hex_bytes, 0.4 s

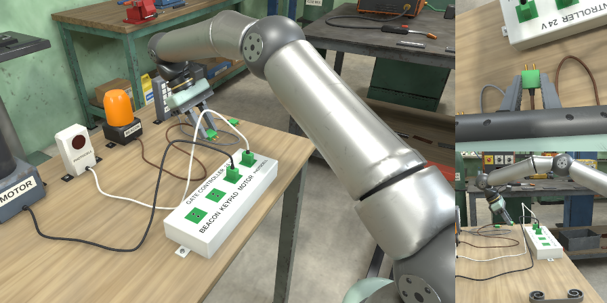R -59 445 748, 44 86 -26, -67 12 -74, 25. Base. Camera 535, -1 56 83, 100 2 0

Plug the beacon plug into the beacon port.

A007A74B48555DDAD8FFF800800800
